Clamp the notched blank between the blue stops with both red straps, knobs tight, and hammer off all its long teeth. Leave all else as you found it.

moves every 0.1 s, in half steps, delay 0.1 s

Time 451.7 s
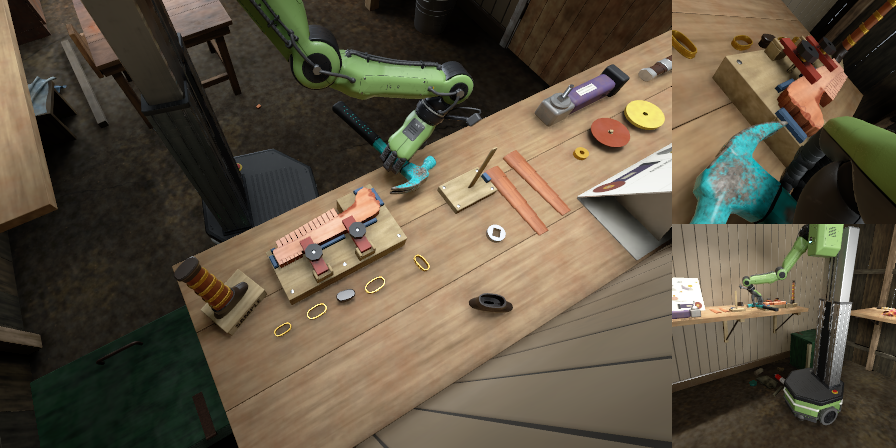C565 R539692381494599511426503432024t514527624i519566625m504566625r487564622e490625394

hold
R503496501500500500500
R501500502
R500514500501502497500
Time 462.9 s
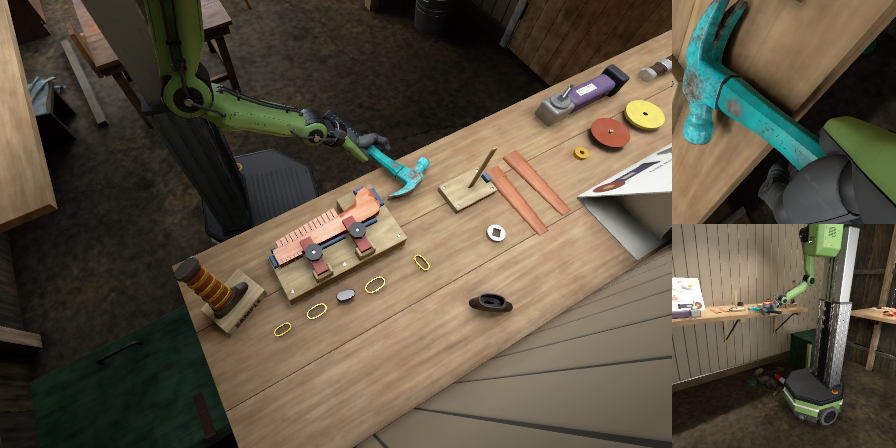C565 R534697407587502549519591462000t536565602i520539569m505537570r490534567e427634385

R507474497i500507487m501508487r500509484
Rm501508486
Rr500508483
hold
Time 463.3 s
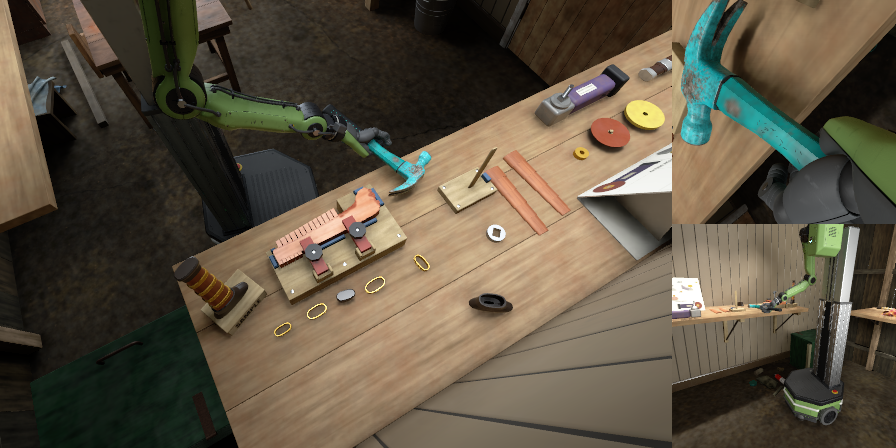C565 R534694408587502549519591463000t536564602i520538568m506537570r491534567e425633384

Rm500508486
Rr500509483
R509498495494500500500
R512500493m501508485r500509482
R512500493495500498500i499508487
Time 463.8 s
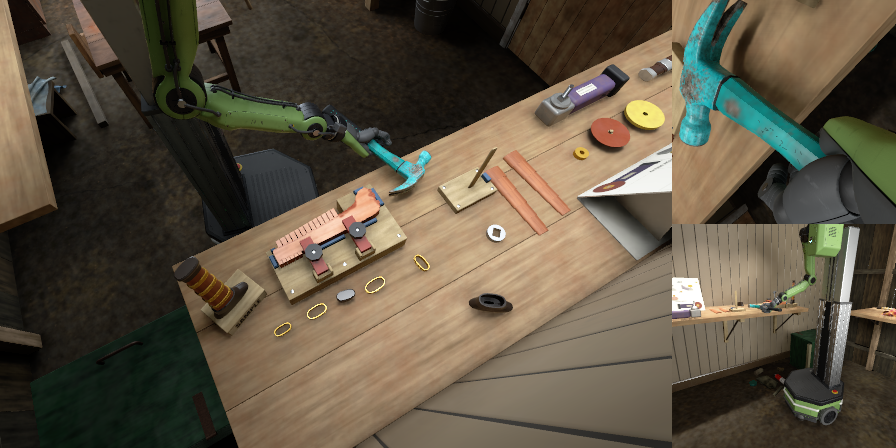C565 R534694407587503549519591462000t536564602i520538568m505537569r491534566e426633384

R509500496495500498500r500509482
Rr500509481
hold
Rt499501499
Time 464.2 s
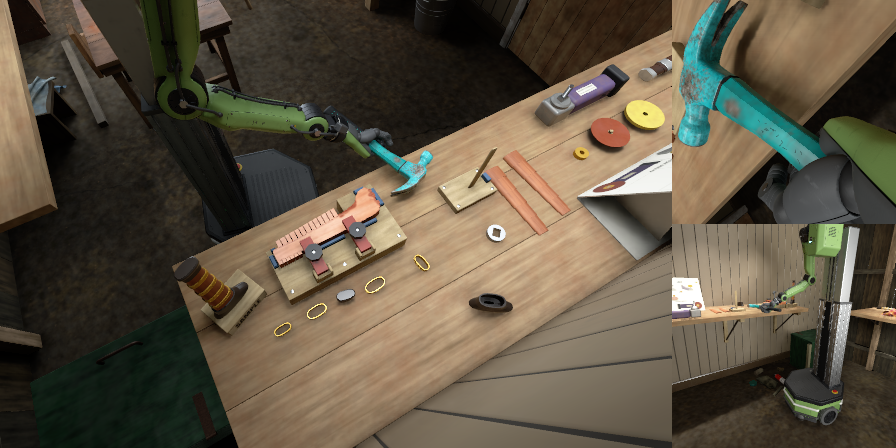C565 R534694407587502549519590462000t536564602i520538568m506536569r491533566e426634384

R515484501487496499500
R528464506476490499500m500508485
R541440512463482497500
R550424517452476497500
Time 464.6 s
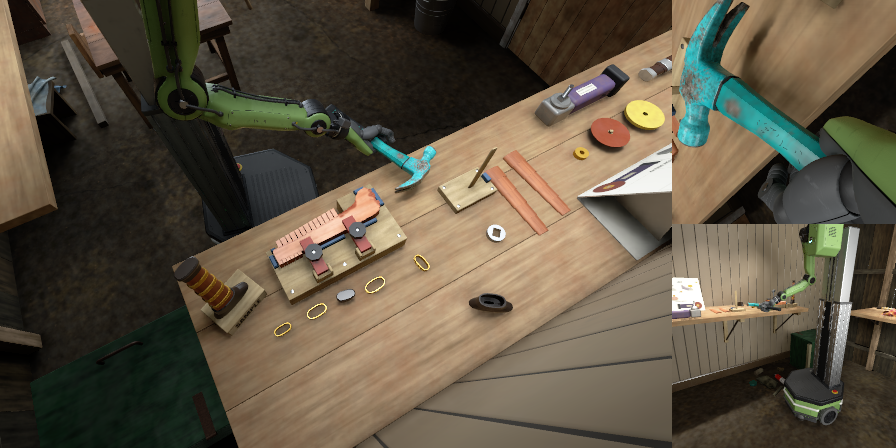C565 R537690409584507553521587455000t536564602i520538568m506536569r491532565e427633383

R557412519447474497500
R558408518447474497500
R558404518447474495500
R556400517447474495500r499510481
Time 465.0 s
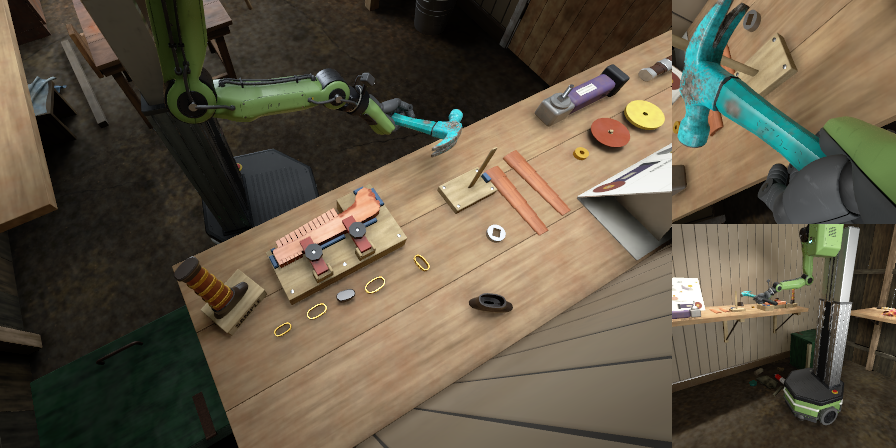C565 R547673414573526563533567433000t536564602i520537568m505536569r491532565e435634381

R553398516447474497500
R551396515445474497500
R546394514448472494500
R542394514451472489500m500509486
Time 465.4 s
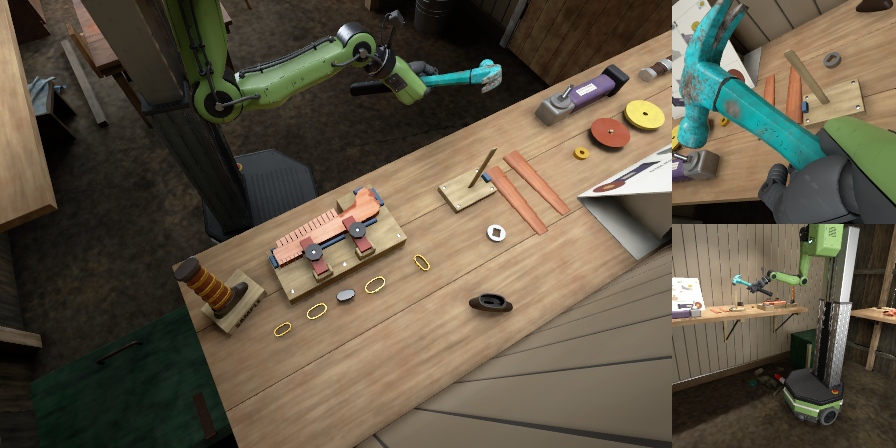C565 R557654419561549563548540422000t536564602i520537568m505536569r491532565e449636384

R530410512461476487500
R521430509470482488500
R510458503482490492500
R504478499491496493500
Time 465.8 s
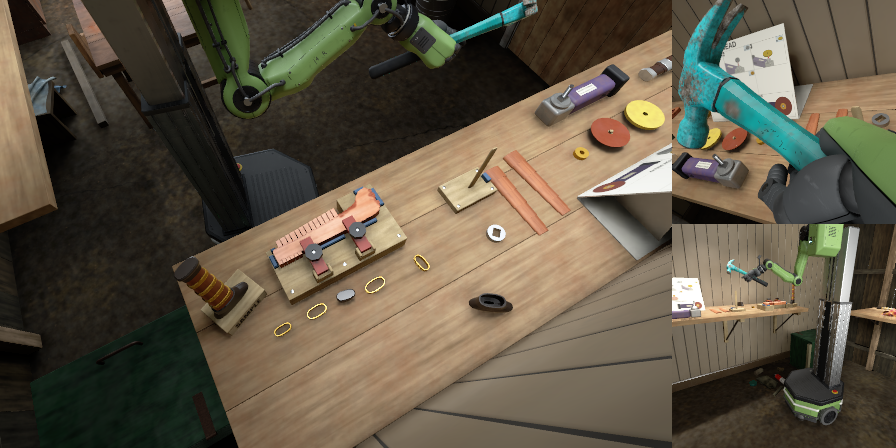C565 R563639422554561559563518424000t536564602i520537568m505536569r490532565e458635386

Rr500510482
Rm501509486
Ri500509488
R499496496500502496500 B500500496
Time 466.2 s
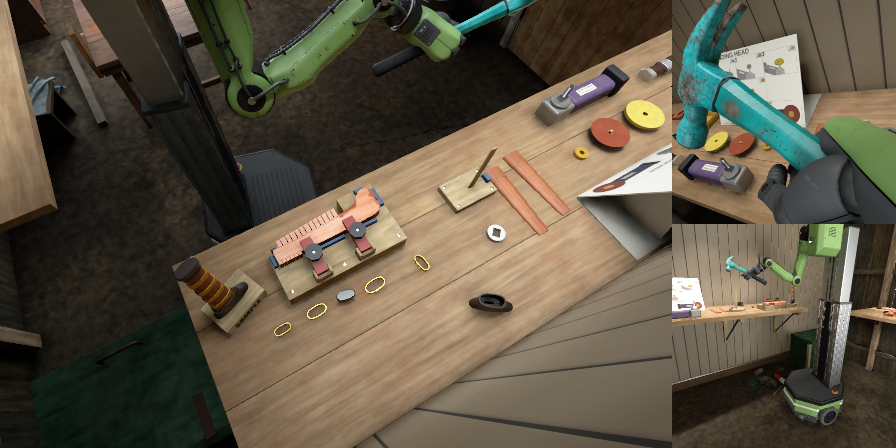C565 R563638422554561558564516425000t536564602i520537568m505536569r491532565e458635386

B500500488
B500500476
R498494494 B500500465
Ri500509489 B500500455
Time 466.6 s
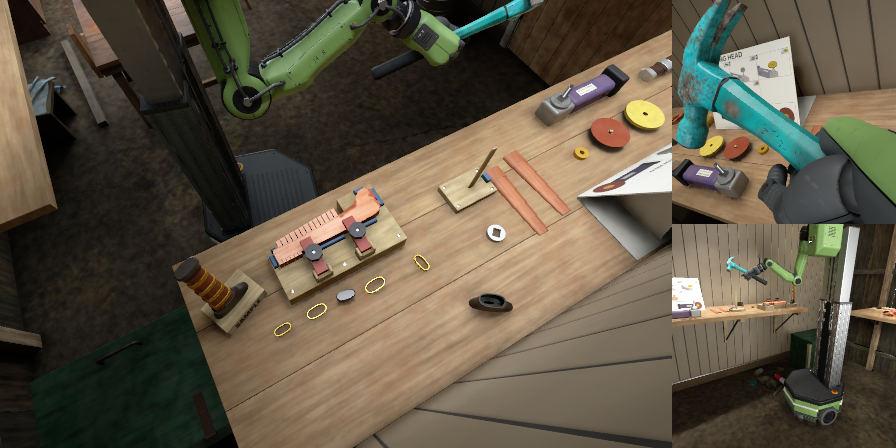C565 R562638415557560556560516422000t536564602i520537568m505536569r491532565e454635383

B500500446
R497494495 B500500438
B500500431
R497494495500502496500 B500500426
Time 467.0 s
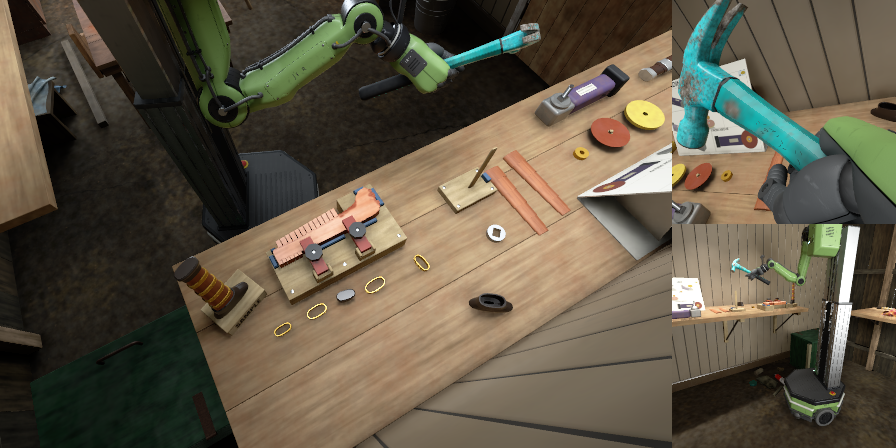C565 R554638392565560546547516413000t536564602i520537568m505536569r491532565e442635377

R497494495 B500500422
Rm501509487r500510482 B500500419
B500500417
B500500417
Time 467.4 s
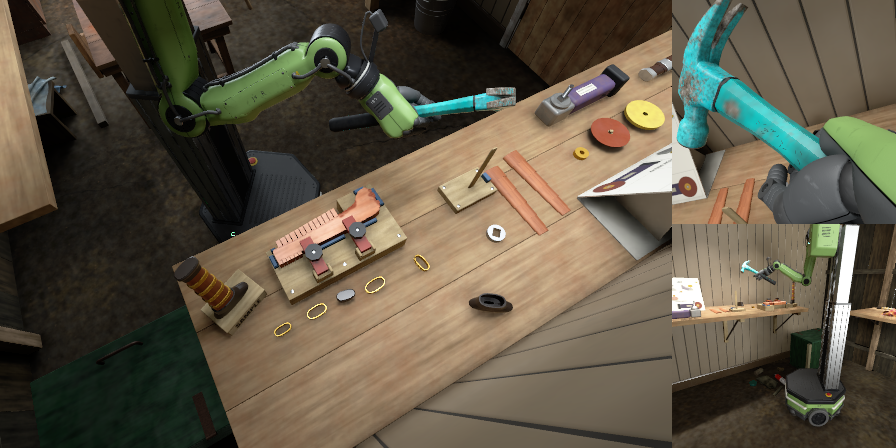C565 R538638362575559530525516405000t536564602i520537568m506536569r491532565e425635373

Ri499509489m500509487 B500500419
B500500422
B500500426
B500500432
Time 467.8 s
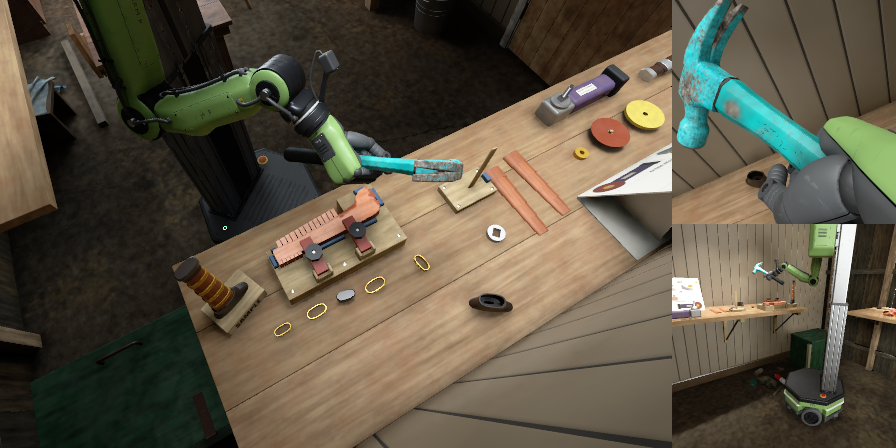C565 R518638338579559514505517402000t535564602i520537568m505536569r491532565e412635373

B500500440
B500500447
B500500457
R498494499 B500500467
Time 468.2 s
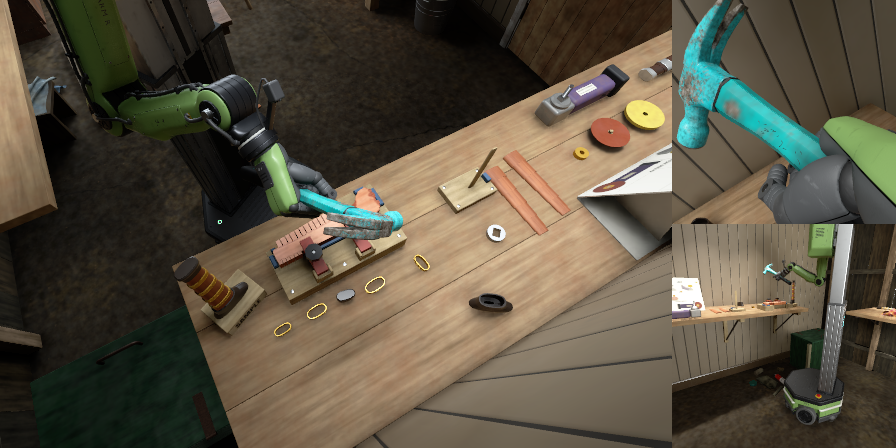C565 R494638321581559498486517402000t535564602i520537568m505536569r491532565e396635376

Ri500509489 B500500478
B500500488
R500494500497500501500 B496500498
B487500506
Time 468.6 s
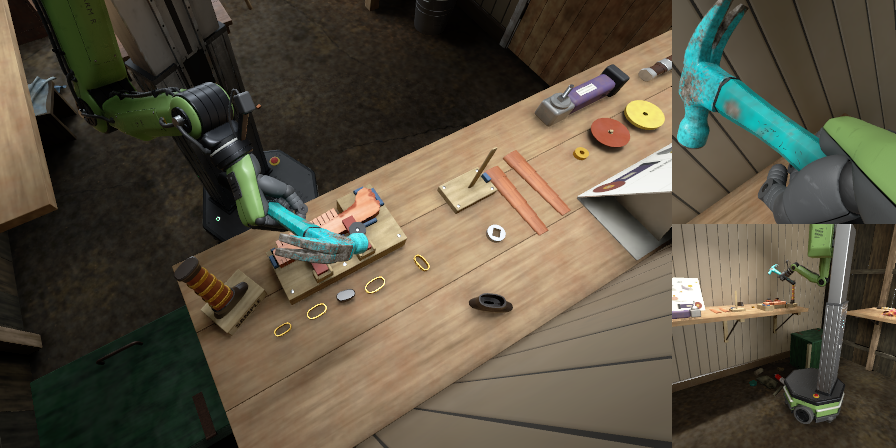C565 R487638316580559494480517403000t535564602i520537568m505536569r491532565e393635377

B474500512
B461499518
B450499522
B442499525
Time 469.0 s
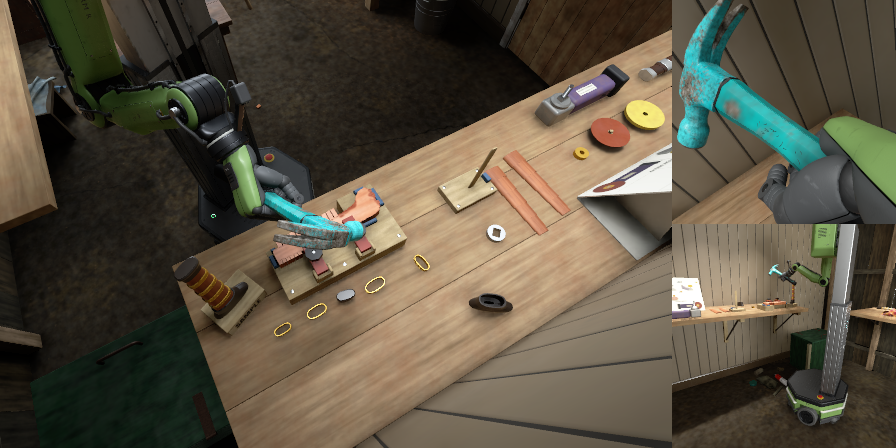C565 R483638326580560497484517403000t535564602i520537568m505536569r491532565e385635385

R494492500 B437498526
R497494497496500499500 B434498529
B434498528
B438498525
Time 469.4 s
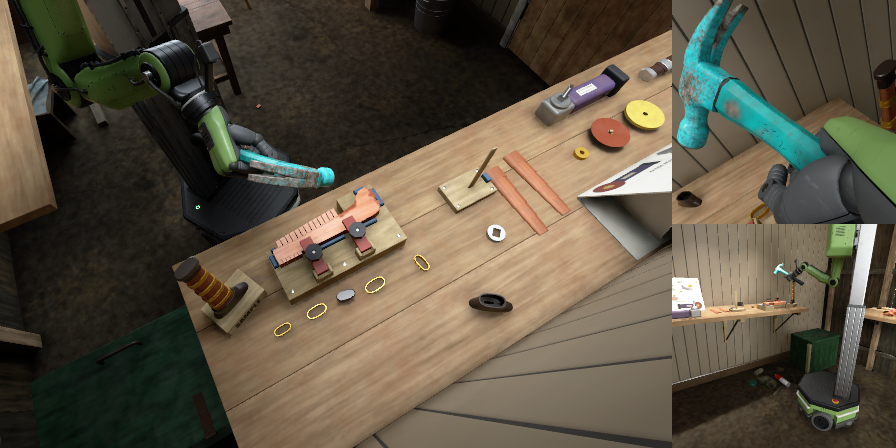C565 R470638347580560504492517402000t535564602i520537568m505536569r491532565e368635397

B445499524
B453499519
B463499515
R500498496m501509487 B476500511
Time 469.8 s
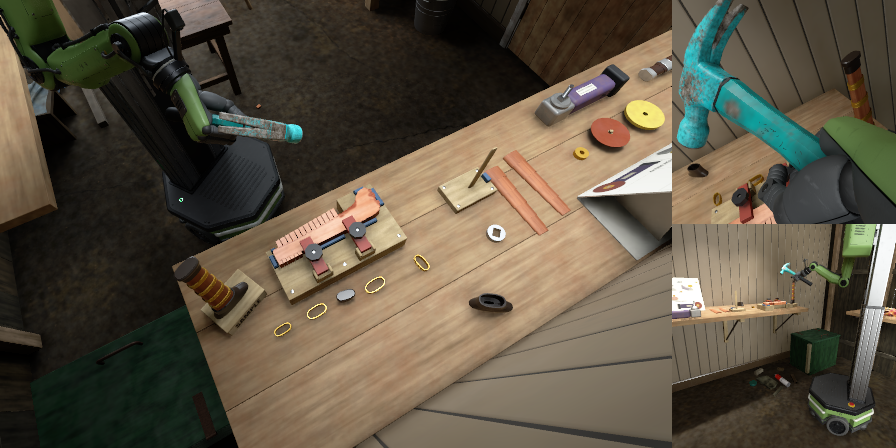C565 R458637364580560509499516401000t535564602i520537568m505536569r491532565e354635406

B490500504
hold
hold
hold
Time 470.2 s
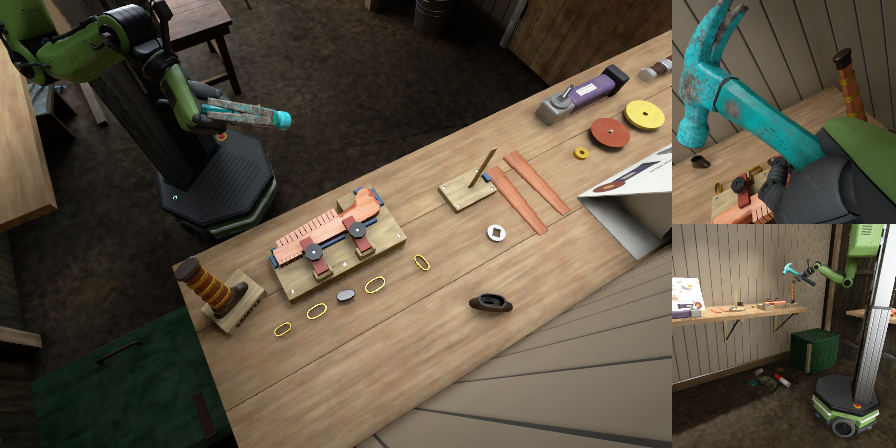C565 R455638367580560510500516401000t535564602i520537568m506536569r491532565e352635407

hold
hold
hold
hold
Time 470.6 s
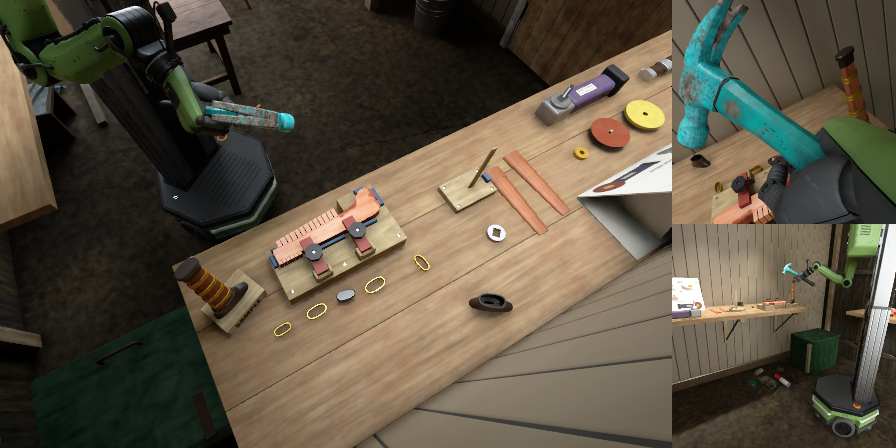C565 R456638367580560510500517401000t535564602i520537568m506536569r491532565e352635407

hold
R499498502
R496502503m500509487e500508500
R497512501e499516497
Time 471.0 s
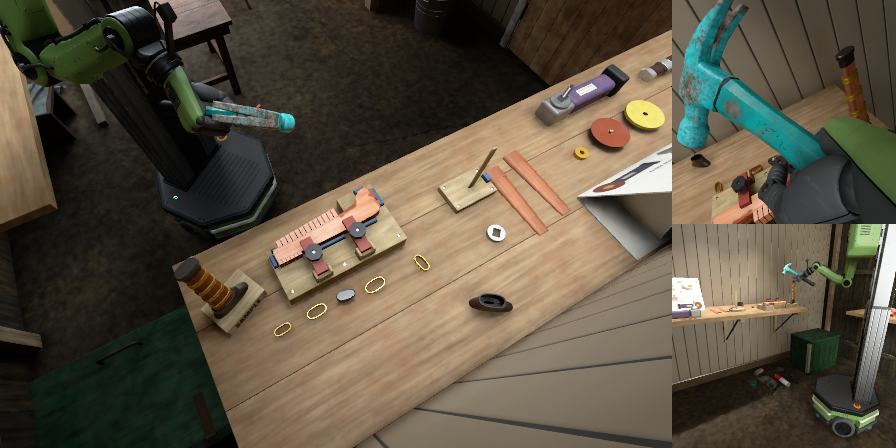C565 R456638367580560510500517401000t535564602i520537568m506536569r491532565e352636408

R496520498e498524495
R497528496e497530496
R496538498e497540496
R496546498e496544498
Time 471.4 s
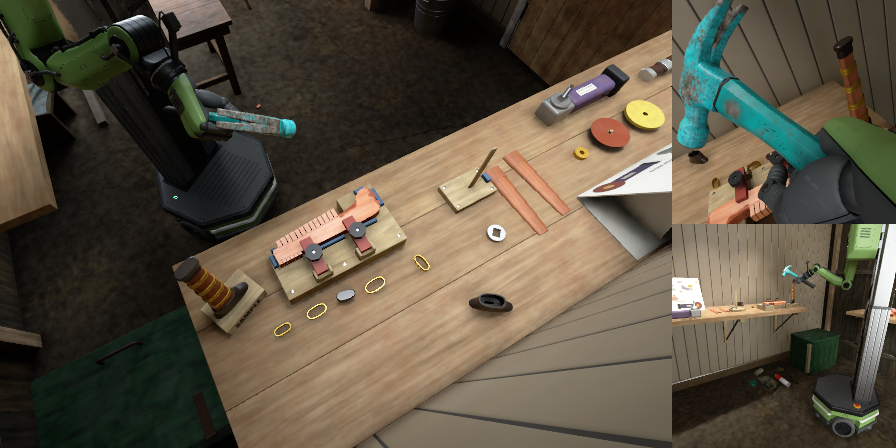C565 R456644367580560510500517401000t535564602i520537568m505536569r491532565e352643408

R496552498e496546500
R498552499e496546500
R498548499e496544498
R496542498e497544496
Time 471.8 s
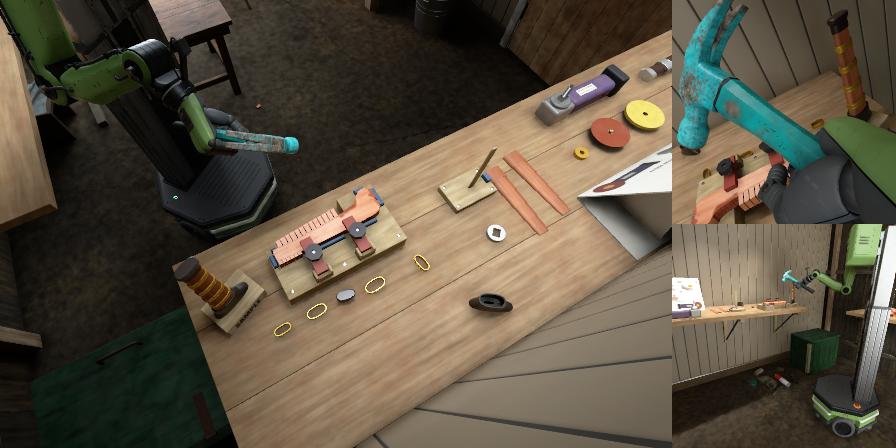C565 R456656367579560511500517401000t535564602i520537568m505536569r491532565e352653408

R496538498e497544496
R496538498e498544495
R496542498e497544496
R496544498e496544498
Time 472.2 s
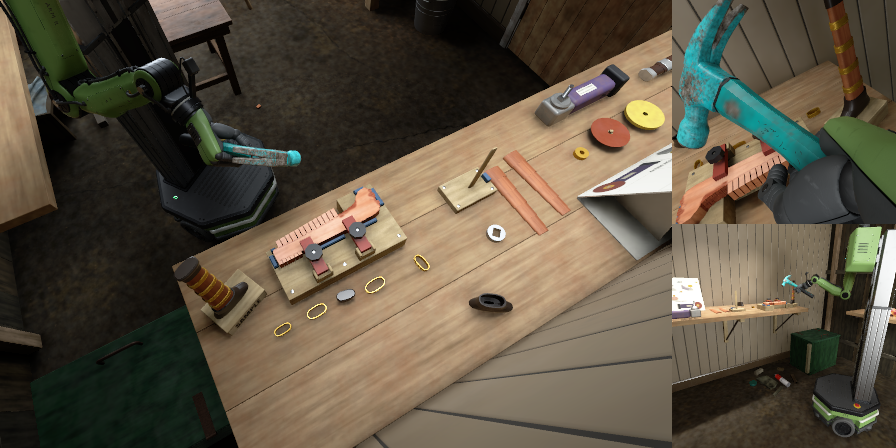C565 R456665367579560510500517401000t535564602i520537568m505536569r491532565e352661408

R496544498i500509490e497544496
R496542498e497544496
R496542498e497544496
R496540498e497544496
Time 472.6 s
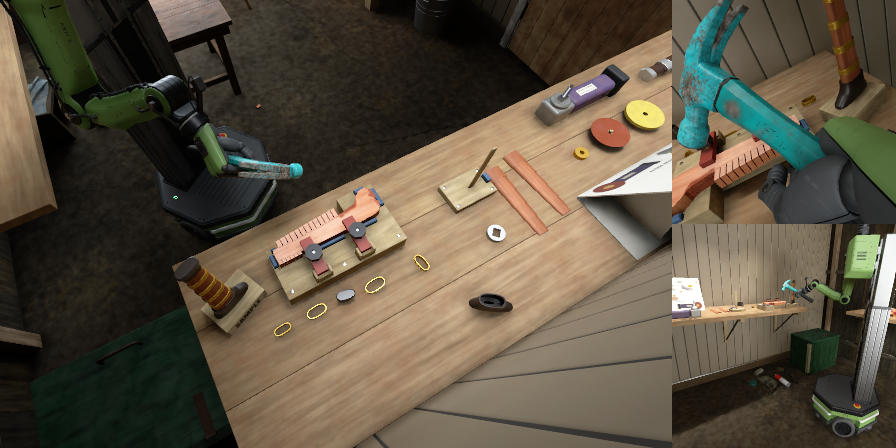C565 R456676367579560511500517401000t535564602i520537568m505536569r491532565e352673408

R498538499e498544495
R498540499e497544496
R496542498e497544496
R496542498e497544496
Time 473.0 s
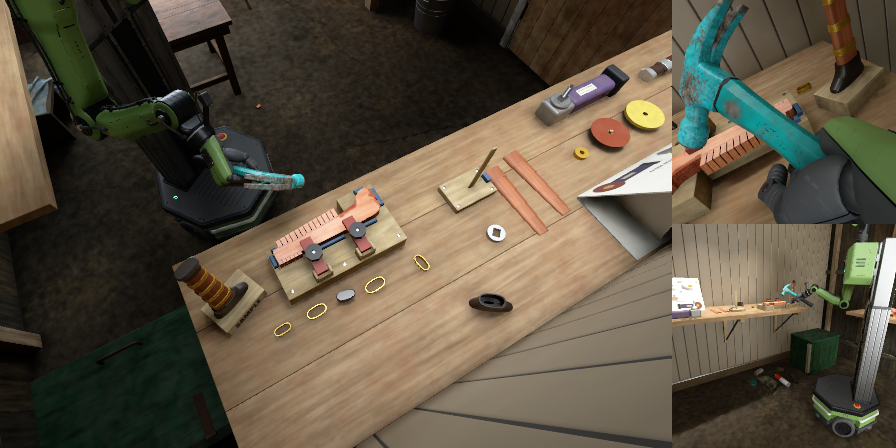C565 R456686367580560511500517401000t535564602i520537568m505536569r491532565e352683408

R496542498e497544496
R496540498m501509487e497544496
R496542498e497544496
R496540498e498544495
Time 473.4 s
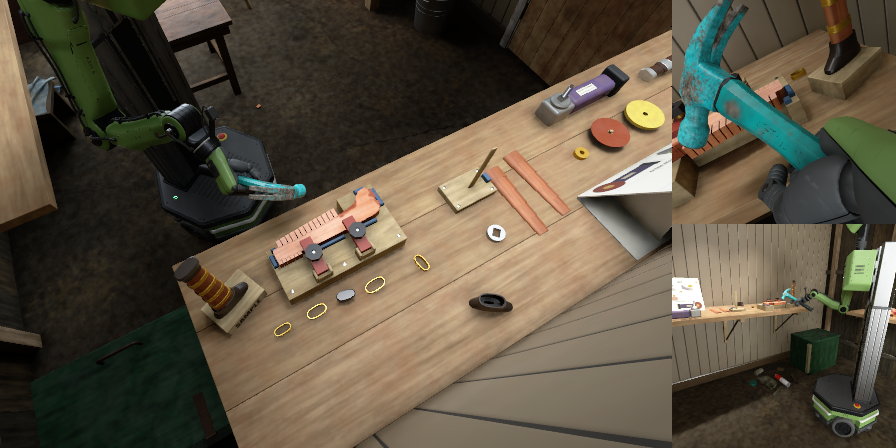C565 R456695367579560511500517401000t535564602i520537568m505536569r491532565e352691408

R496534498i500509489e501544494
R498524499r500510483e502538492
R499514497e500522496
R497504496
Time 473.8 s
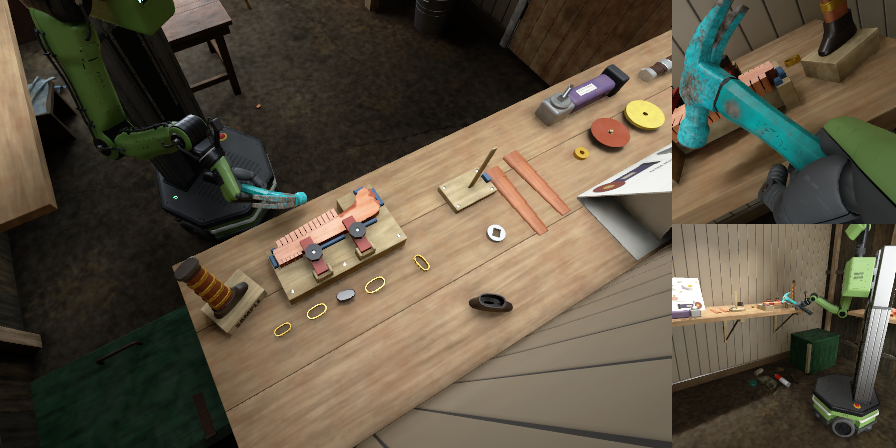C565 R456704367580560510500517401000t535564602i520537568m506536569r491532565e353702408

hold
hold
Ri499509489
hold
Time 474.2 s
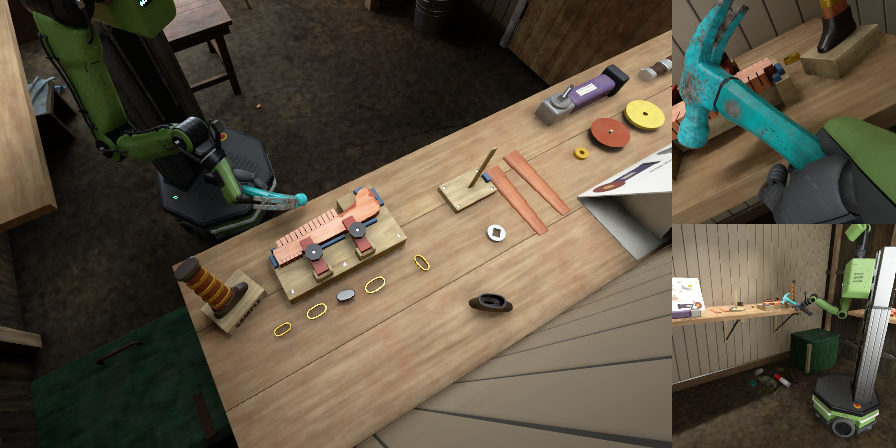C565 R456704367580560510500517401000t535564602i520537568m506536569r491532565e352701408

hold
R502486492492498502500
R507472483484494509500
R517456473476488519500
R524448465469484528500
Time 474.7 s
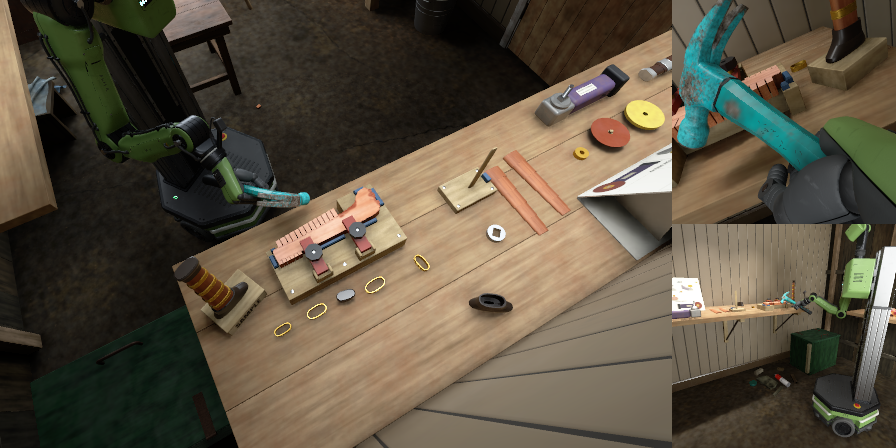C565 R458700364574566508504509400000t535564602i520537568m506536569r491532565e357701405

R528440458464480533500i500509489
R528438456464478533500m500509486
R526436457464476533500
R526434457464476533500
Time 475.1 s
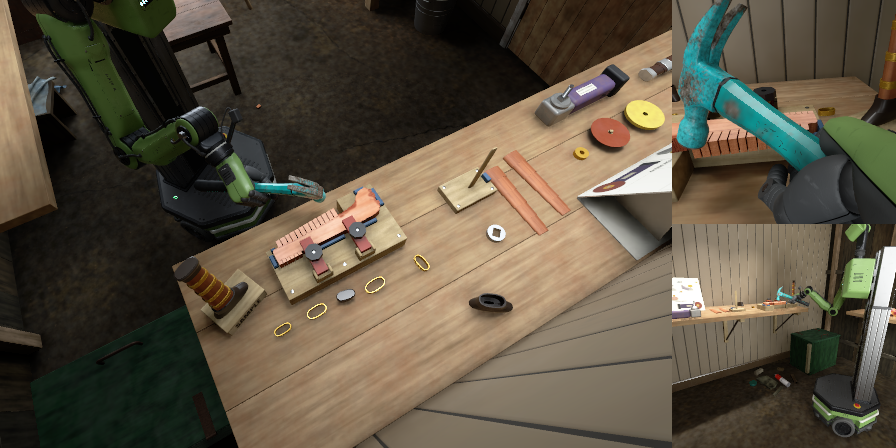C565 R463691356558582502518490402000t535564602i520537568m505536569r491532565e369697398

R524432456467476532500
R526434457469476531500
R522442464474478527500
R517454473480482521500r500510482
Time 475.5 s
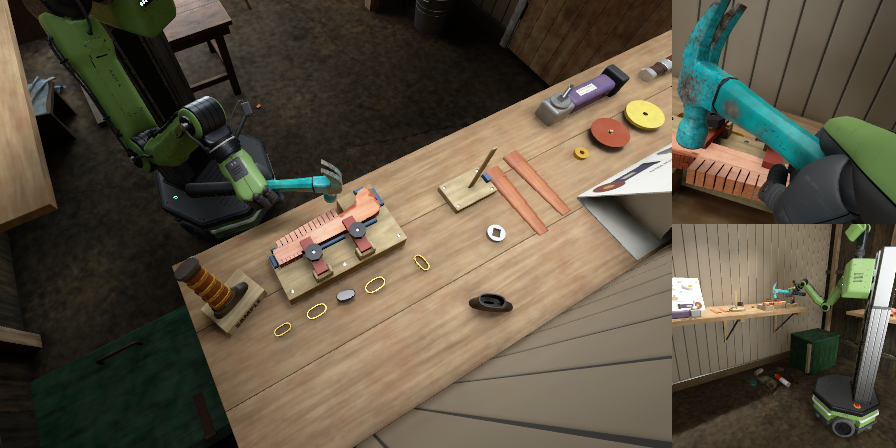C565 R467678347536593492540476411000t535564602i520537568m505536569r491532565e384689390

R508470486487490511500
R503484495
R501492503499500497500
hold
